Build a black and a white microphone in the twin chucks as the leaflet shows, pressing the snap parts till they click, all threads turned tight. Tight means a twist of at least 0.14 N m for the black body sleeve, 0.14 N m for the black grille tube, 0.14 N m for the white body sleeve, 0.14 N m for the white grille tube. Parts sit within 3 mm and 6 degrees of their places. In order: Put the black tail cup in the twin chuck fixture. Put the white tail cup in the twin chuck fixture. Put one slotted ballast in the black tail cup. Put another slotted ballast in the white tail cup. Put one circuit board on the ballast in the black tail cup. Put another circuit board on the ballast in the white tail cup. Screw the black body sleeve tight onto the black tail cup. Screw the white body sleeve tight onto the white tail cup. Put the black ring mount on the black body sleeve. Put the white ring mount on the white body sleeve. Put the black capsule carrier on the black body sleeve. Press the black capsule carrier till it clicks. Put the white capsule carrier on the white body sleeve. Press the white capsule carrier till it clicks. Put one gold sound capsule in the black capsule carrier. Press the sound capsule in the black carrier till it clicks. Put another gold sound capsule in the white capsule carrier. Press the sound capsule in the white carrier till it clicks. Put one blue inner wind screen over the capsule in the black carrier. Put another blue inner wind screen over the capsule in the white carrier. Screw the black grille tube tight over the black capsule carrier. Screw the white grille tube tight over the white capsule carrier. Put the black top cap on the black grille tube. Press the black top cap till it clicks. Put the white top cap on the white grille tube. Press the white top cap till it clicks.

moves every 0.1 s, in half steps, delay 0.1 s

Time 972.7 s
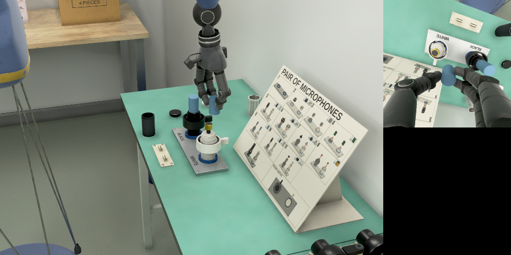C529 R515646559511599504451501587023t500477676i515523678m485523678e497519454

R482496456e477506459
R489506472
R494506489
R496500497498500500500
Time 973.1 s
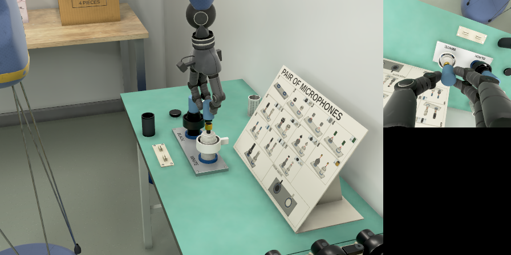C529 R512646550510599504450502587023t500477676i515523678m485523678e494520448

hold
R498496502
R498498502
R498506500502500500500t500503499
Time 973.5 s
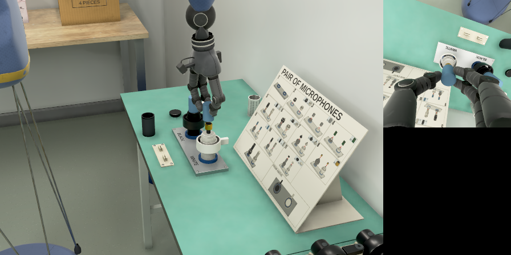C529 R512646550510599503450502587023t500477676i515523678m485523678e494520448

R500514500504500501500
R500516500
R498514502t500502499m500497499
R496518501t500502500i500498500
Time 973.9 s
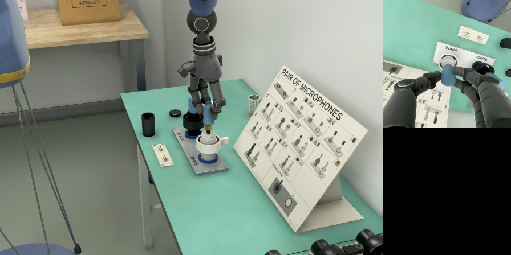C529 R513649550510599505450501587023t500477676i515523678m485523678e494523447

R496522501
R498524502
R498522502
R496518499
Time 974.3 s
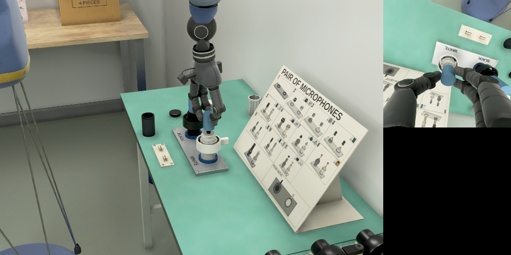C529 R513654550510599505450501587024t500476677i515523678m485522678e495526448

R498510500m500498500
R498502502
hold
hold
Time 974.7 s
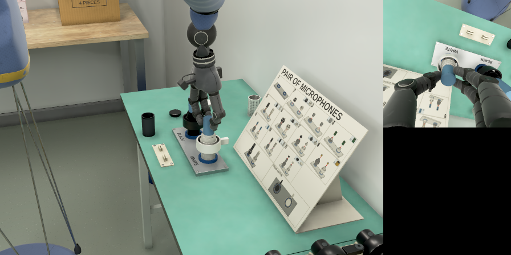C529 R512657550510599505450501587024t500477677i515523678m485523678e495527448

hold
Rt500501500i500499500m500499500
Rt500499500i500499500m500501500
Rt500498500i500502500m500502500
Rt500497500i500503500m500503500
Rt500496500i500505500m500504500
Rt500492500i500508500m500507500
Rt500485500i500515500m500514500
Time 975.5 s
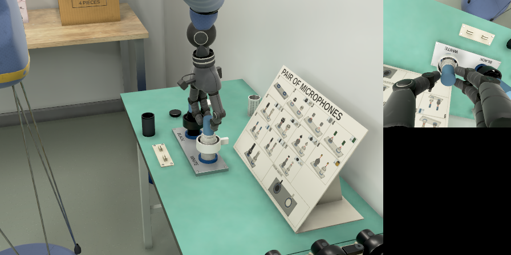C529 R512657550510599505450501587034t500471677i515528679m485527679e495527448

Rt500485499i500514499m500514499
Rt500490499
hold
Rm500502500
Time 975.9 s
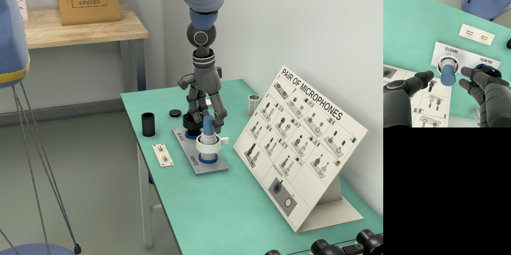C529 R512657550510599505450501587062t500457676i515541678m485541678e495527448

hold
R498488502
R498472500
R493454505500486500500
R483444513496458499500
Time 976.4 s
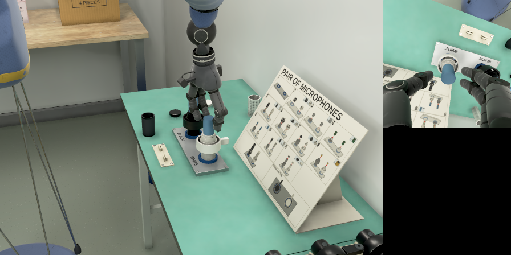C529 R512653550510599505449501586062t500457676i515542678m485541678e494525447

R461454534492440501500e513470529
R437478558492436501500e529474562
R421498575492434501500e540486580
R417508578494434501500e541494589
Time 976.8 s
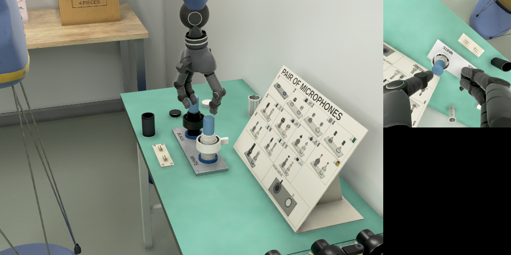C529 R503646559508600504417504556062t500457676i515542678m485541678e500519459

R413512576494434501500e540498595
R414516574496436501500e537502602
R416520574495436503500e535508610
R415524576495434503500e532516614
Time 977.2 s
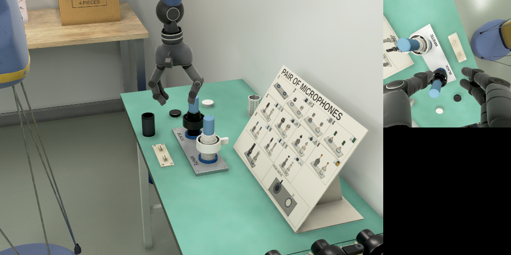C529 R485650576506600503401505509062t500457676i515542678m485541678e509518484

R420532573497434504500e525526610
R427540566497436504500e518532603
R442544551498436502500e514538582
R459548535500434502500e508540558
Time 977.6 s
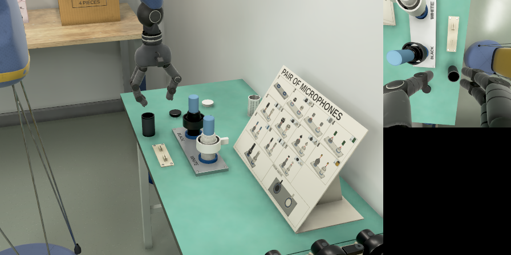C529 R468658591503600501408503460062t500457676i515542678m485541678e514524510

R476544520499436504500e505536531
R486536508499436504500e504526509
R493520503500450502500
R498506502500476500500
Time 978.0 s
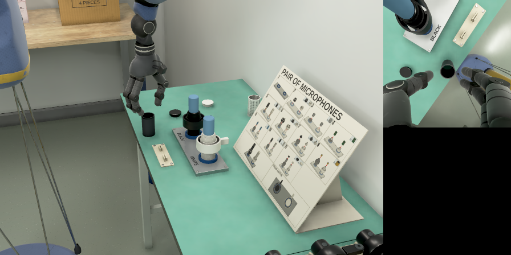C529 R464667595500600500438500422062t500457676i515542678m485541678e515529516

hold
hold
hold
R498518502t500505500i500496500m500495500
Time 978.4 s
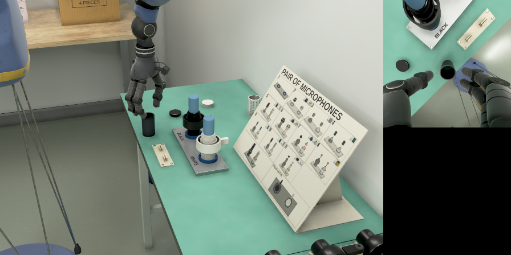C529 R464668595500600500443500418062t500457676i515542678m485541678e515529516

R496538501
R496552501t500505500i500495500m500495500
R498556502t500505500i500496500m500495500
R498552500t500505500i500496500m500495500
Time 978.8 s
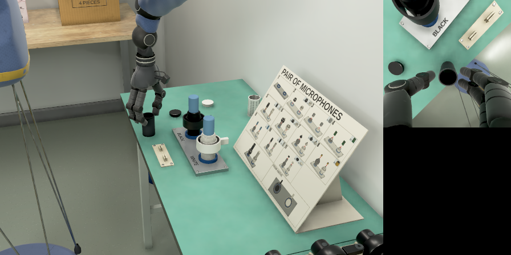C529 R464678595500600499442500418052t500462677i515537678m485536678e515538518

R498540500t500505500i500496500m500495500
R498524502t500505500i500496500m500495500
R496512501t500505500i500496500m500495500
R498504502t500505500i500496500m500495500
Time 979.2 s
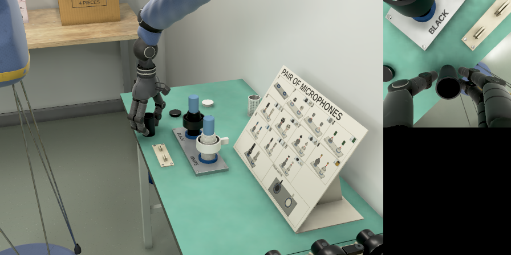C529 R464685595500600500442500418040t500469676i515533678m485530678e515544518

Rt500505500i500496500m500495500
Rt500499500i500496500m500500501
Rt500499500i500496500m500501500
Rt500501499i500501500m500498499
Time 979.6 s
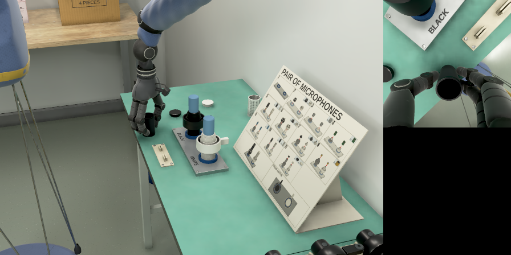C529 R464685595500600500442500418037t500469677i515529678m485529679e515544518

Rt500506499i500499500m500496499
Rt500508498i500498499m500494498
Ri500497499m500495499
Ri500496499
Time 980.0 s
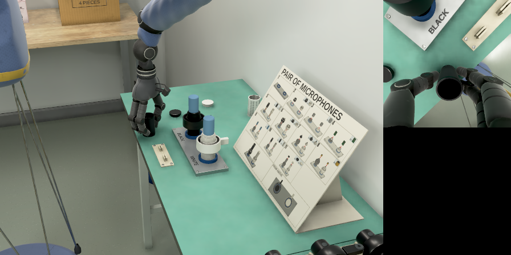C529 R464685595500600500442500418035t500472676i515529678m485528678e515544518

hold
Rm500494499
R496500501
R496504501
R498506500
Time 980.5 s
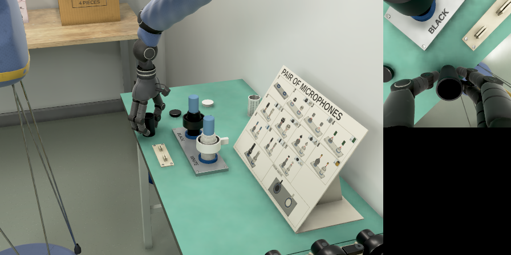C529 R464686595500600500442500418034t500472676i515529678m485528678e515544518

R498508500t500507498i500496499m500494498
R498510500i500495499m500493498
R498510500
hold
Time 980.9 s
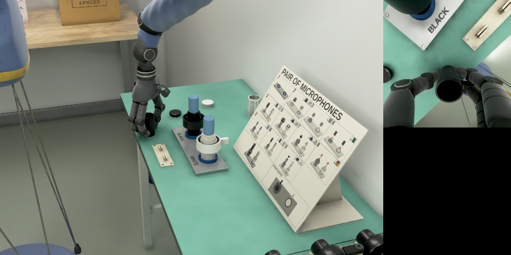C529 R464687595500600500442500418034t500472676i515529677m485528678e515545518

hold
hold
R498506500
R498508500
hold
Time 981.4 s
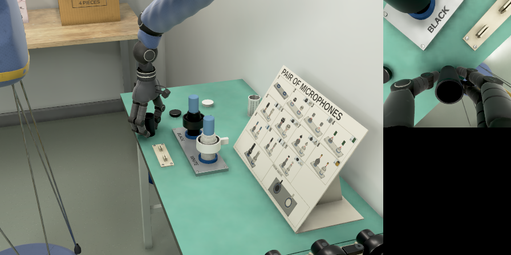C529 R464687595500600500442500418033t500472676i515529677m485528678e515546518

hold
hold
R498492500500478500500
R498478500500456500500
R504460499500444500500e500456490
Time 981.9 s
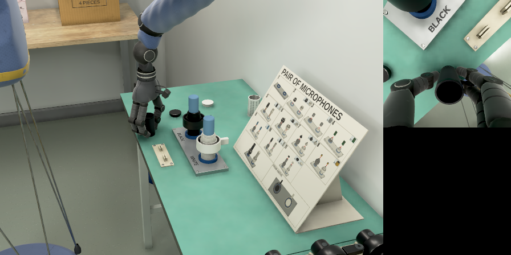C529 R464686595500600500452500412034t500472676i515529678m485528678e515544518

R515442497500438500500e499438484
R526426492500436500500e498426467
R535418488500436500500e494424452
R547406486500436500500e489414445
